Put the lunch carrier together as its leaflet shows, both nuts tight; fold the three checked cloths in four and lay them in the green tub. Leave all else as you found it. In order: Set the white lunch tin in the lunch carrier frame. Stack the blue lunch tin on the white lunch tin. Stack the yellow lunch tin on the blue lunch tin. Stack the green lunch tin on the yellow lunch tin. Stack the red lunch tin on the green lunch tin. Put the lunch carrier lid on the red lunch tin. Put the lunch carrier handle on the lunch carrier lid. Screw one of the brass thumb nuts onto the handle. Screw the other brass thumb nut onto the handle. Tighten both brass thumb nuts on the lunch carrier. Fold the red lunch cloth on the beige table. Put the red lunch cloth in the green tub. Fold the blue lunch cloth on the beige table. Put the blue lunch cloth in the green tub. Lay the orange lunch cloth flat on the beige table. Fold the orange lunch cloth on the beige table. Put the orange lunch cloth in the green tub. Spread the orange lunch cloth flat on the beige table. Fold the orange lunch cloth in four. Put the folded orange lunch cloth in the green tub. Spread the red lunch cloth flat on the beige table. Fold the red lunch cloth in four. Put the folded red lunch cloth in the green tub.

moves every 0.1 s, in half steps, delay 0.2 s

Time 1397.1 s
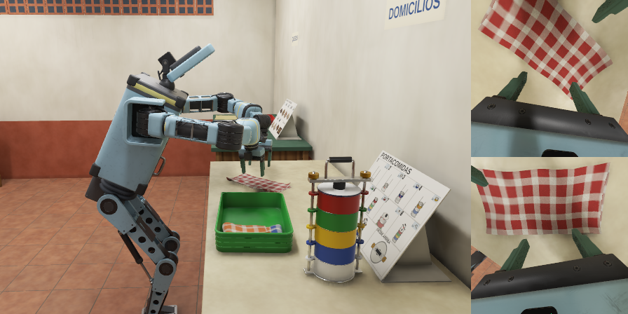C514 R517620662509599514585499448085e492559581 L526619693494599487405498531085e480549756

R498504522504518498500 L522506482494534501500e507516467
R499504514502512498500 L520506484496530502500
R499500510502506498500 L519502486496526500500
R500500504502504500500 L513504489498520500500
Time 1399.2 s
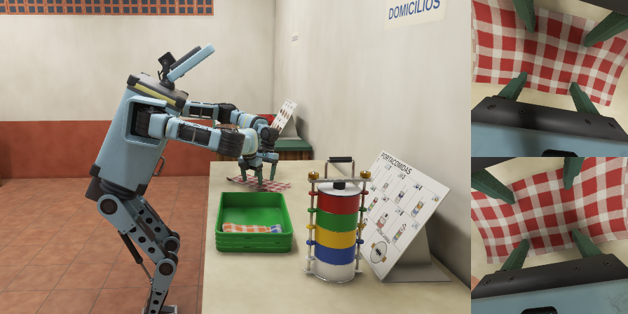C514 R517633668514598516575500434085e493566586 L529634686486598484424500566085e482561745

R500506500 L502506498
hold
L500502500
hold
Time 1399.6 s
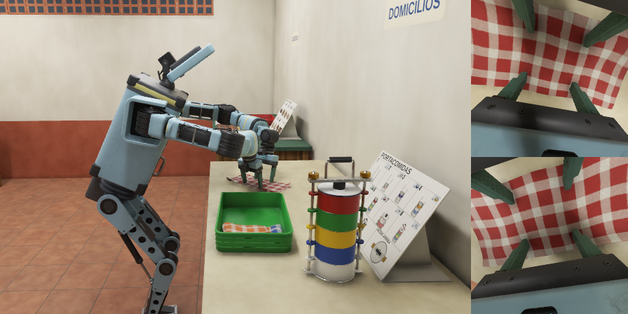C514 R517635668514598516575500434085e493567586 L529636686486598484424500565085e482562745

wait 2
R500502500
R500504500500500500490 L500502500500500500490
R500504500500500500490 L500502500500500500490
R500502500500500500490 L500502500500500500490
hold
R500502502500500502503 L500502500500500500503
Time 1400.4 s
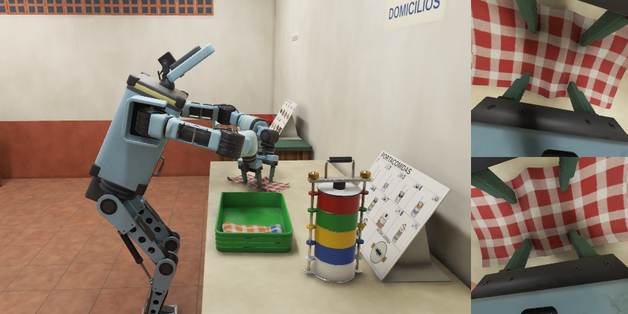C514 R517635668514598515575499434075e493567586 L529636686486598484424500565074e482562745

R500502502500500502494 L500502500500500500494
R500502500500500500490
R500502500502500500490
R500502500502500500490
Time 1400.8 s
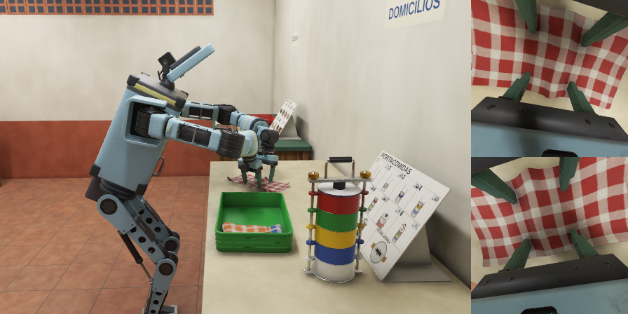C514 R517635668514598515575500434077e493567587 L529636686486598485424500565069e482562745

hold
hold
R500502500500500502493 L500502500500500500492
hold
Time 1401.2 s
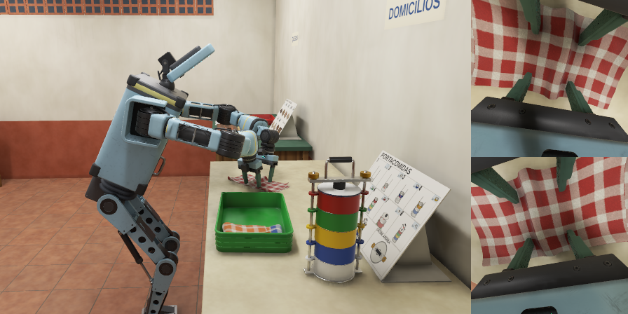C514 R517635668514598516575500434068e493567586 L529636686486598485424500565068e482562745

hold
hold
R500502500500500500492 L500502498500500500492
Le500494498
L502502500
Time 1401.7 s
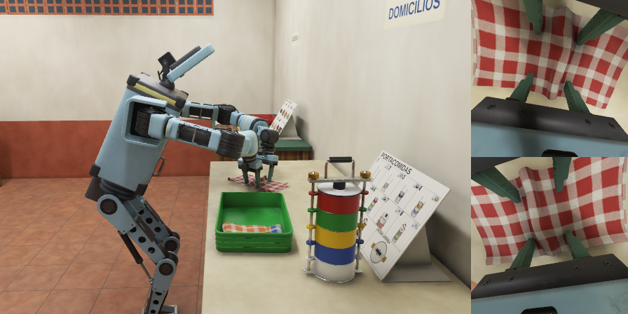C514 R517635668514598516575500434054e493567586 L529636686486598485424500565054e482562745

hold
L500502500
R500502502500500500493 L500502500500500500493
hold
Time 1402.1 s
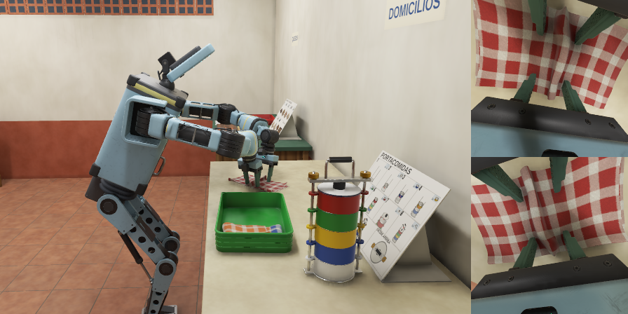C514 R517635668514598515575500434053e493567586 L529636685486598485424500565052e482561744

hold
hold
R500502500502500500492 L500502500500500500492
hold
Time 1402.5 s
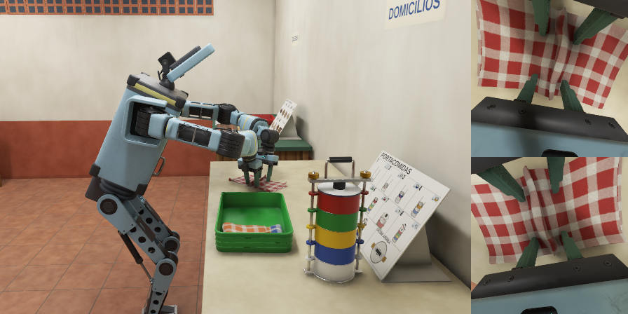C514 R517635668514598515575499434046e493567587 L529636685486598485424500565045e482561745

hold
hold
R500504500500500502493 L500502500500500500493
hold
hold
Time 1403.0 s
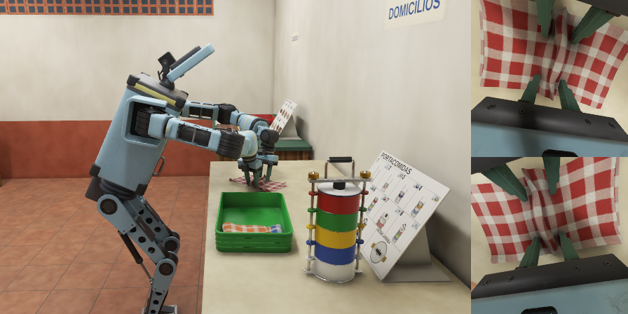C514 R517635668514598516575500434038e492567586 L529636685486598485424500565038e482561745

hold
R500502500500500500492 L500502500500500500492
hold
hold
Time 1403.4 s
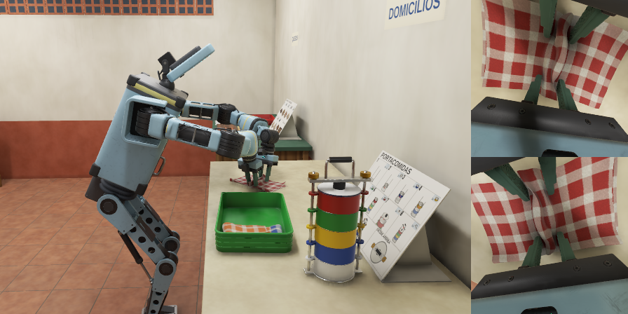C514 R517635668514598516575500434025e492567586 L529636685486598485424500565024e482561745

hold
R500504500500500500492 L500502500500500500492
hold
hold
hold
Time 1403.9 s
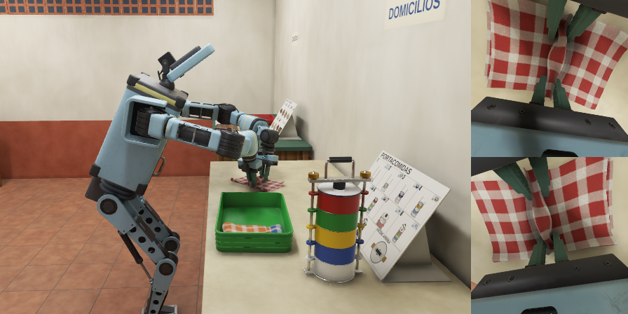C514 R517635668514598516575500434016e492567586 L529636685486598485424500565015e482561745

R500504500500500502494 L502502500500500500494
hold
R500504500500500500500 L500502502
hold
R500504500500500500495 L500502500500500500494
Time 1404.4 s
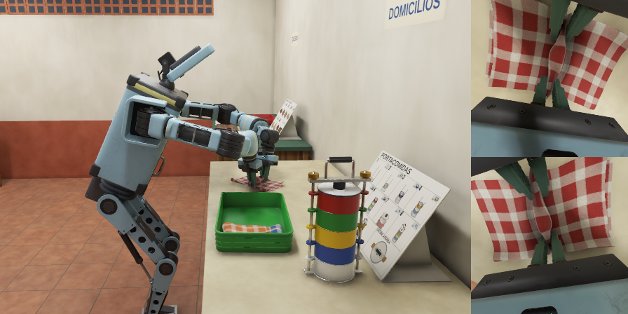C514 R517635668514598516575500434010e493567586 L529636685486598485424500565012e482561745

R500504500500500500495
L500502500500500500495
L500502502500500500495
hold
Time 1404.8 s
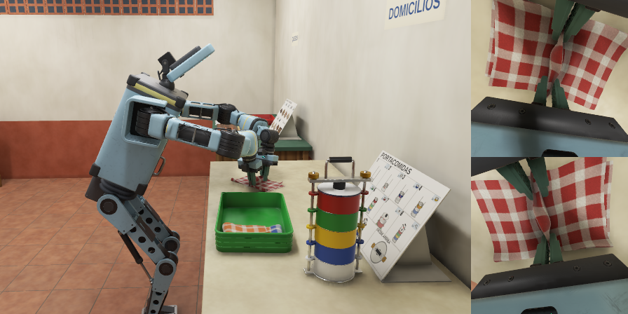C514 R517635668514598516575500434004e492567586 L529636685487598484424500565005e482561745

R500504500500500500490
L502502500
L502502500500500500490
hold
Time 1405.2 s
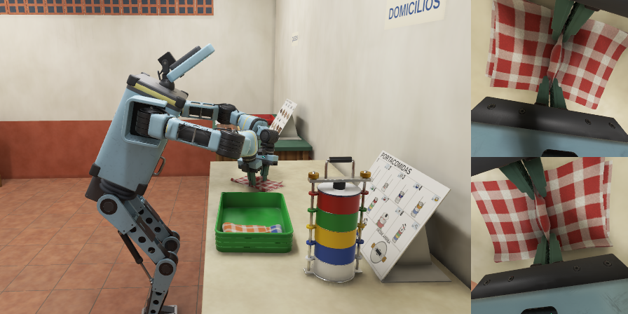C514 R517635668514598516576500434004e492567586 L529636685487598484424500565005e482561745

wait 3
R500498500 L500496500
R500490500 L500488500
R500476500 L502474500
R500462498 L500464500
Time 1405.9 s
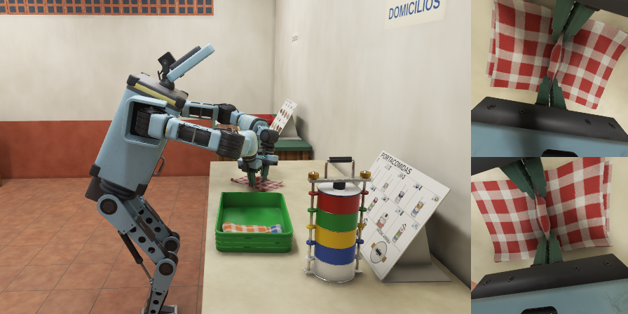C514 R517635668514598516576500434004e492567586 L529635685486598484424500565004e482561745

R500454498 L500454500
R502448500 L500448500
R502446500e504466498 L500444500e501464506
R500446500 L500444500e502464504
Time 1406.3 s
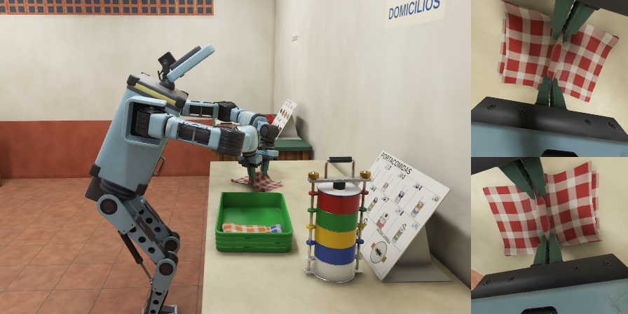C514 R517627668514598516576500434004e493564585 L529628685487598484424500565004e482557747

R500444500 L500444500e500468504
R500444498 L500444500e500472504
R500442500 L500442500e497472506
R498446500 L498446500e498472504
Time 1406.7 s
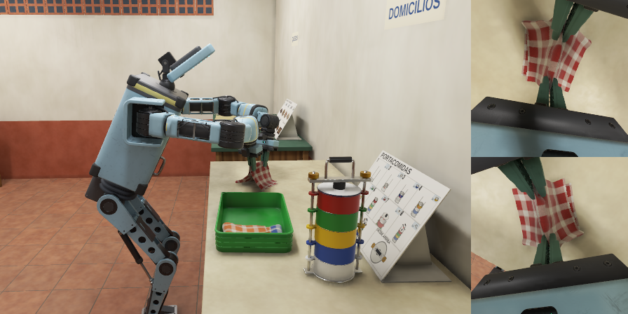C514 R517613668514598516575500434004e494555584 L529614685487598485424500565004e482548748

R500446500498496500500 L498446502500496500500e495468508
R500454498498492500500 L494452501500492502500
R498458498500486500500 L490460501500488500500
R498466496500482500500 L486466501500482500500
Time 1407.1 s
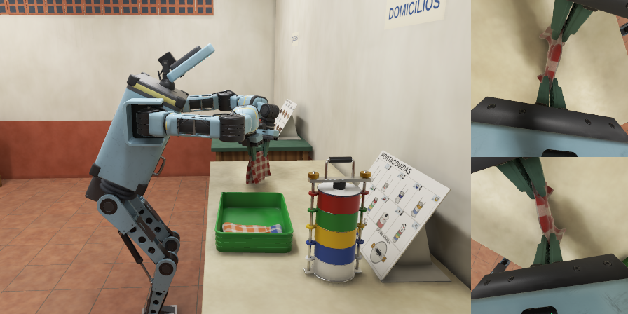C514 R517601668514598516577500436004e494549584 L529602686487598484423500564004e482542749

R498470496500478500500 L482470502500478500500
R497474494500476500500 L480472504500474500500
R497474494500474500500 L480474502498474500500
R496472496500474500500 L480474502498474502500e490478523
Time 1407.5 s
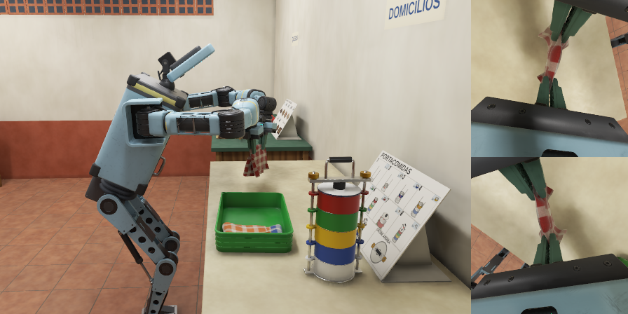C514 R517594667511598518585500448004e493547583 L525595686490598483415500552004e480538754

R498472496500474500500 L478472502500474502500e490472517
R498474496500472500500 L478472502500472500500
R498474498500472500500 L478474500500472500500
R498474498500474500500 L480474500500474500500
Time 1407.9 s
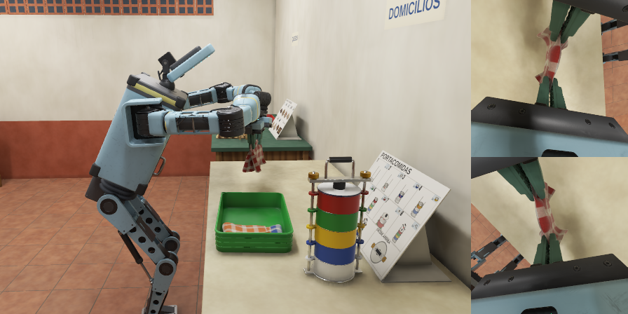C514 R516588666507598520594500466004e493545582 L521589686493598481406500534004e478533759

R496474500500474500500 L480474500500474500500
R496476500500474500500 L480474500500474502500
R498478498498478500500e500484504 L480476498500478502500
R500480498500482500500 L484480498500482500500
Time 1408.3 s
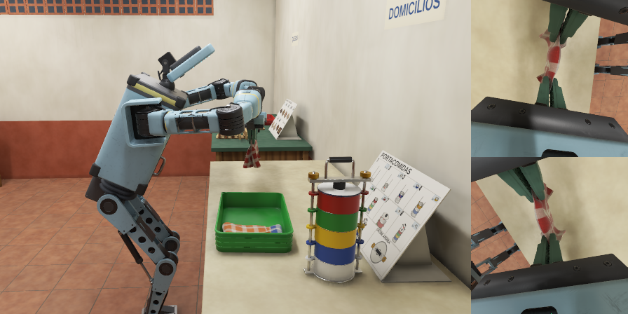C514 R515582666503598521599500485004e493543582 L516583686498598480401500514004e475528763

R500486500500486500500 L490486501500486500500
R498492500500490500500 L492494501500490500500
L496496500
hold
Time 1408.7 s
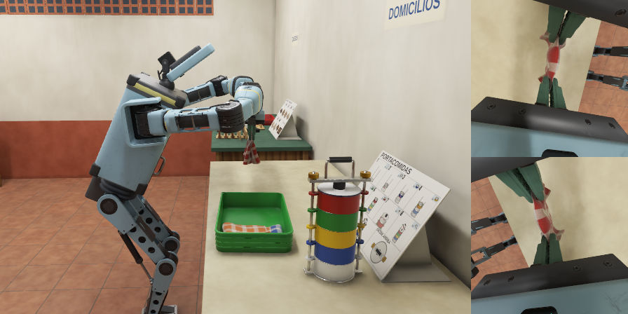C514 R515579666500598521600500498004e493541583 L513579686500598479400500502004e474526764

hold
hold
hold
hold
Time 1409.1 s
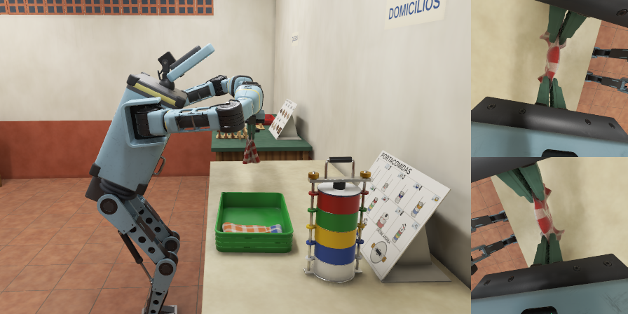C514 R515578666500598521600500499004e493541583 L513579686500598479400500501004e474525764

hold
hold
hold
hold
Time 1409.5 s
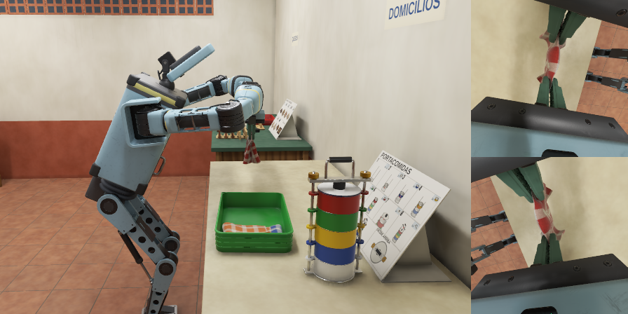C514 R515578666500598521600500499004e493541583 L513579686500598479400500501004e474525764

hold
hold
hold
hold
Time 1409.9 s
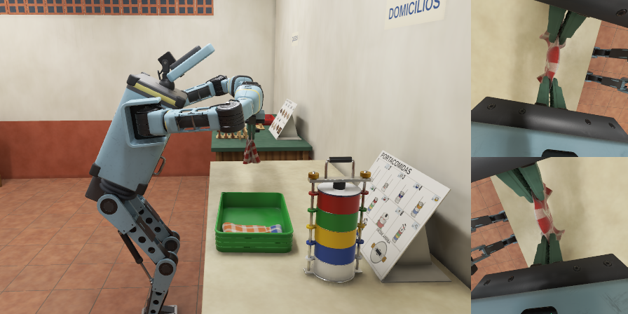C514 R515578666500598521600500499004e493541583 L513579686500598479400500501004e474525764

hold
hold
hold
B500497500
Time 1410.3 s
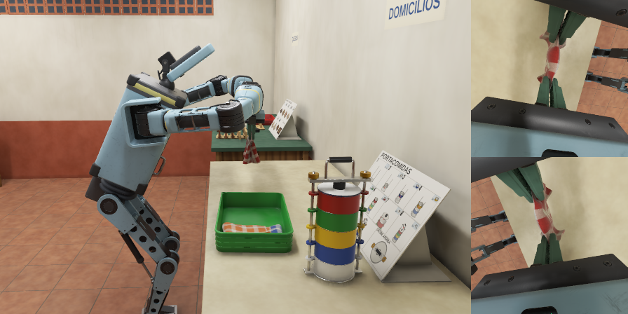C514 R515578666500598521600500499004e493541583 L513579686500598479400500501004e474525764

B500493500
B499490500
B499487500
B499484500
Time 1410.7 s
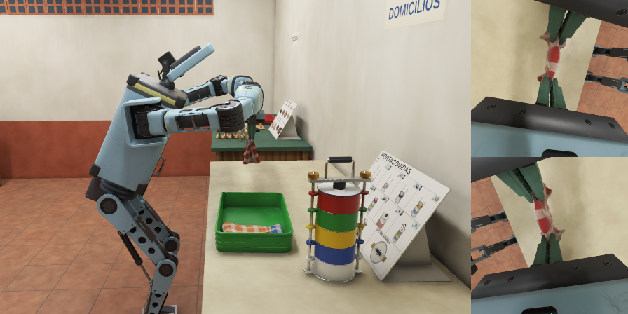C514 R515578665500598521600500499004e493541581 L513579685500598479400500501004e474525763

B499481500
B499478500
B499475500
B499473500
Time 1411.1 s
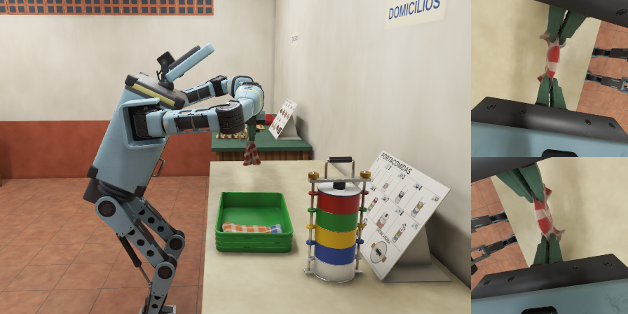C514 R515578656500598521600500499004e493541572 L513579677500598479400500501004e474525754

B498471499
B498468499
B498467500
B498465500
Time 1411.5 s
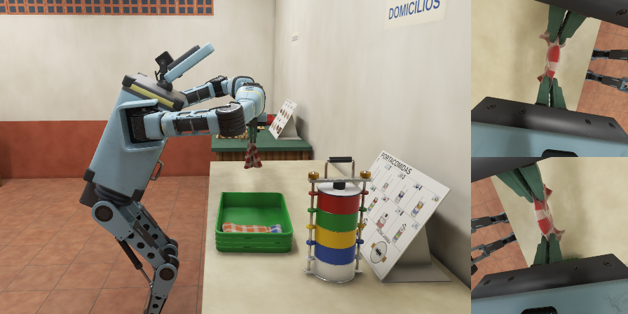C514 R516578644500598521600500499004e494541559 L514579665500598479400500501004e475525741

B498464500
B498463500
B498462500
B498461499
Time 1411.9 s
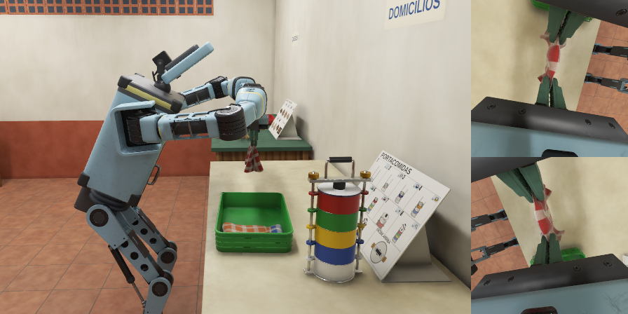C514 R517578628500598521600500499004e495541543 L514579649500598479400500501004e476525725

B498461499
B498461500
B498461500
B498462500
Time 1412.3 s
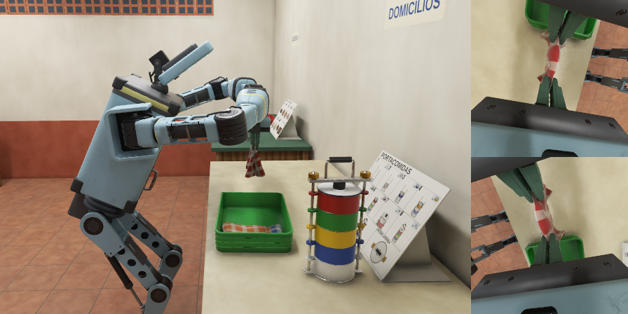C514 R518578613500598521600500499004e495541530 L515579634500598479400500501004e477525712

B498463500
B498464500
B498465500
B498466500
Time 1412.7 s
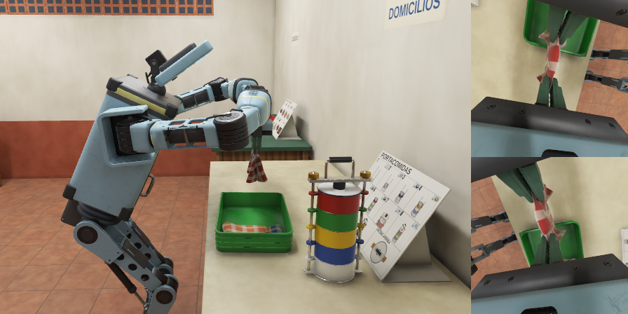C514 R518578596500598521600500499004e496541514 L516579617500598479400500501004e477525695

B498468500
B498470499
B498473499
B499475500
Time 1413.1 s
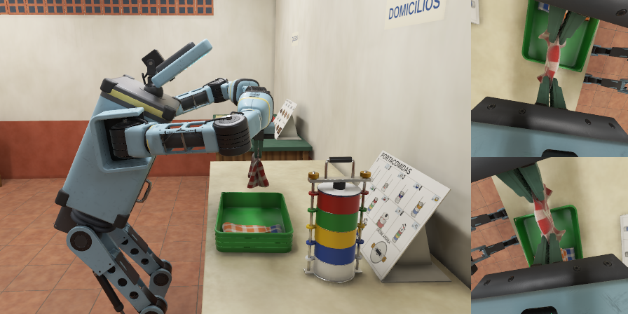C514 R519578580500598521600500499004e497541495 L517579600500598480400500501004e478525677

B499478500
B499480500
B499483500
B499486500
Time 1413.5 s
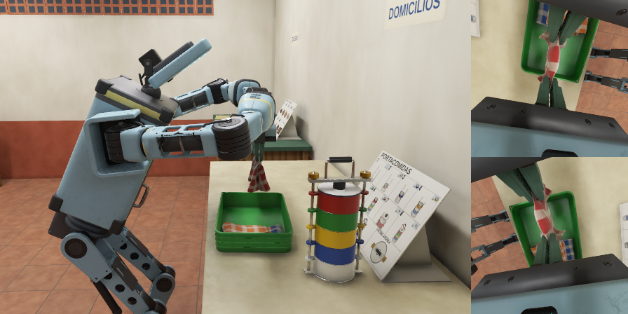C514 R519578570500598521600500499004e497541487 L517579591500598480400500501004e479525669

B500490500
B500493500
hold
hold
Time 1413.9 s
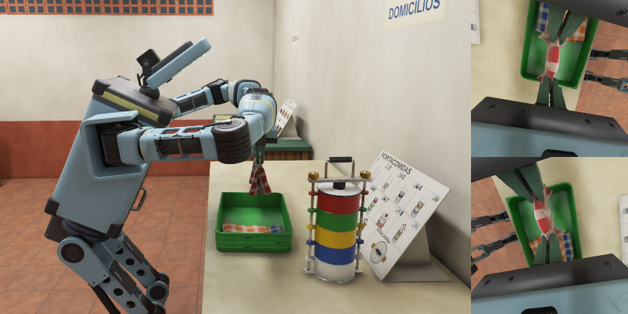C514 R520578563500598521600500499004e497541480 L518579584500598480400500501004e479525662

hold
hold
hold
hold
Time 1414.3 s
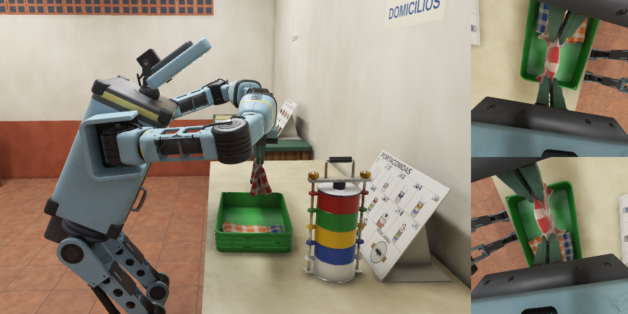C514 R520578563500598521600500499004e497541480 L518579584500598479400500501004e479525662

hold
hold
hold
hold
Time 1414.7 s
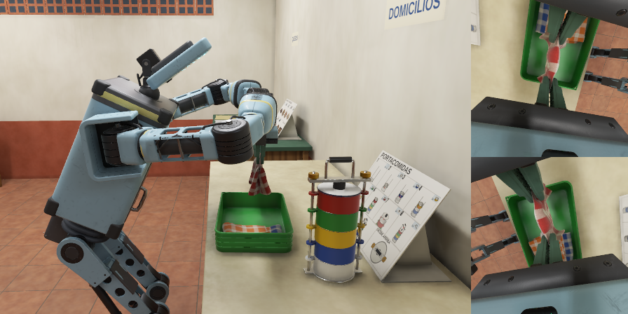C514 R520578563500598521600500499004e497541480 L518579584500598479400500501004e479525662

hold
hold
hold
hold
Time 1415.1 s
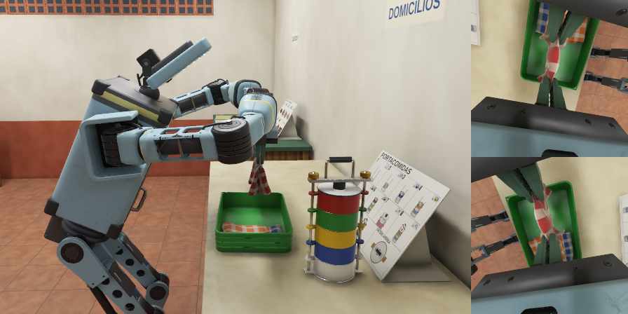C514 R520578563500598521600500499004e497541480 L518579584500598479400500501004e479525662

hold
hold
hold
hold
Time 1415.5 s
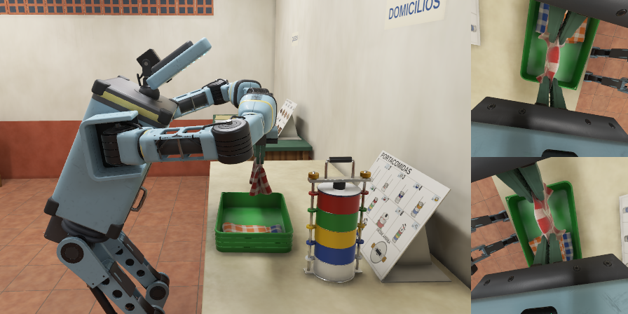C514 R520578563500598521600500499004e497541480 L518579584500598479400500501004e479525662

hold
hold
hold
hold
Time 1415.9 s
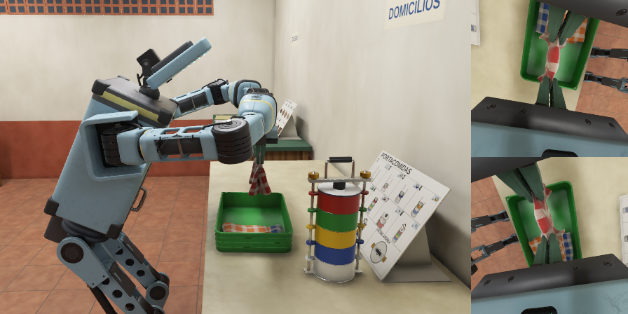C514 R520578563500598521600500498004e497541480 L518579584500598479400500501004e479525662

R502506500500500498500 L502506500500500498500
R506514503501500494500 L506514501501500494500
R510526503499500488500 L512528503499500488500
R514538503500500482500 L516540505500500482500
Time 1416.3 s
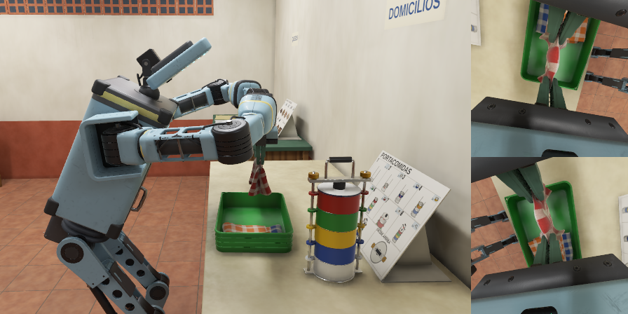C514 R520580563502598521600498498004e497542480 L518580584502598480400502502004e479526662

R518548504500500478500 L520548506498498478500
R522550506500500476500 L522552504498498476500
R524548504500498480500 L524550504500500480500e501514506
R526544502499498484500 L528544503499500484500e504512500
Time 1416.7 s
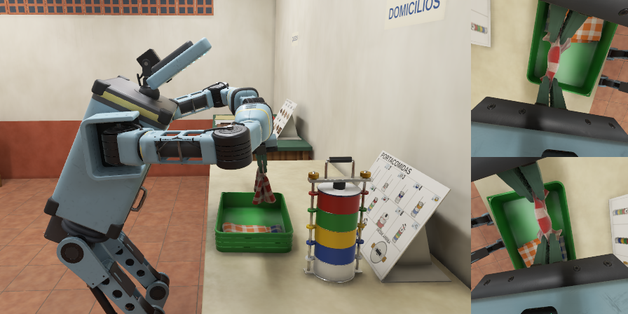C514 R524588564515597521599485498004e497545479 L522589585515597479401515501004e479529665

R528538501501500488500 L530538501499500488500
R528532501 L530534501
R526528500500500498500 L526528500
R520528500 L520526500
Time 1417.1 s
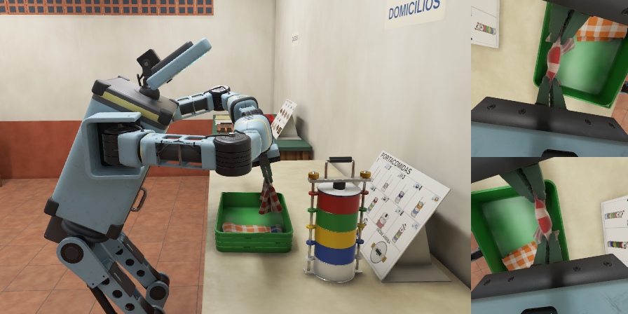C514 R530598565525595521597475498004e497550479 L528599585525595479403525501004e480534665

R512522501e501504506 L512522501
R506516501 L506518501
R502510500 L502510500
R500510500 L500508500
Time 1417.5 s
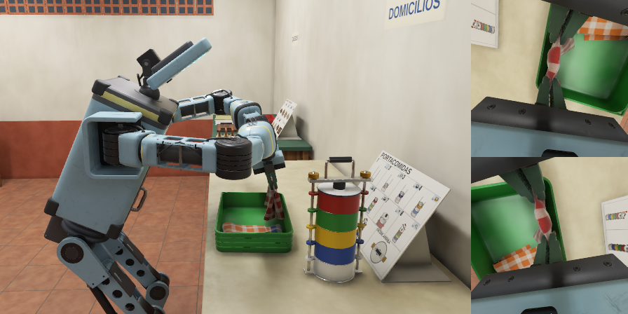C514 R533603565525595521597474499004e498552480 L531604585525595479403525501004e481537663

hold
hold
hold
hold
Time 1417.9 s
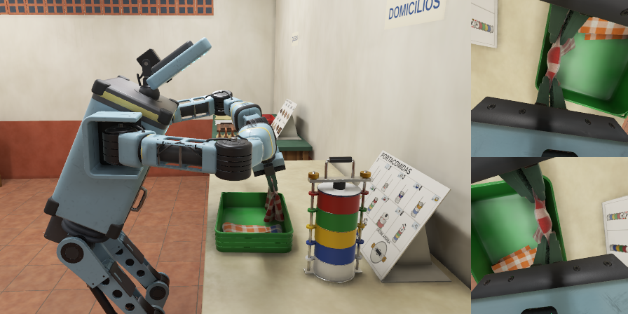C514 R533604565525595521597474499004e498553480 L531605585525595479403526501004e481537663

hold
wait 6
R504500500 L504500500
R508498499 L508498499
R514498499 L514498499
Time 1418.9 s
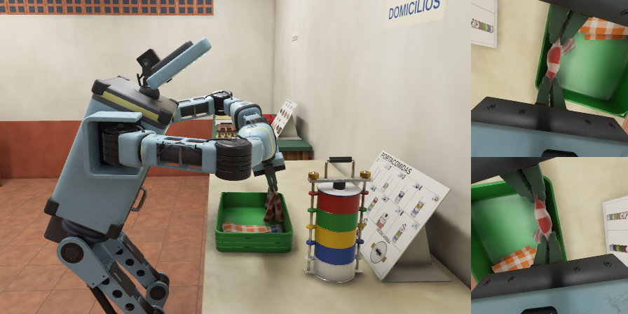C514 R533604565525595521597474499004e498553480 L531605586525595479403526501004e481537663

R516498499 L516498499
R510500501 L512500499
L504500500500500498500
R490500499 L490500501
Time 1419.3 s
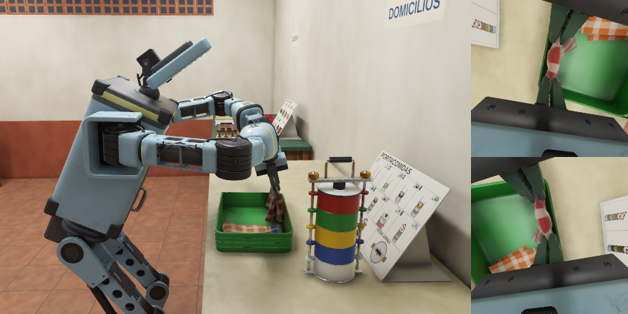C514 R536604565525595521597475499004e498553481 L534605585525595479403525501004e482538662

R478500500 L478500500
R470500499 L470500499
R464502501 L464502501e493488511
R462504500 L462504502
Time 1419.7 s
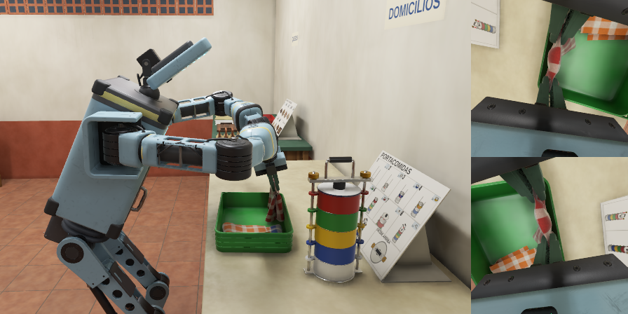C514 R533604565525594521597474499004e497553480 L531605585525594479403526501004e481537664

R462504500 L462504500
R464508501500500498500 L464508501
R466508501 L466510501500500498500
R468510499 L468510501
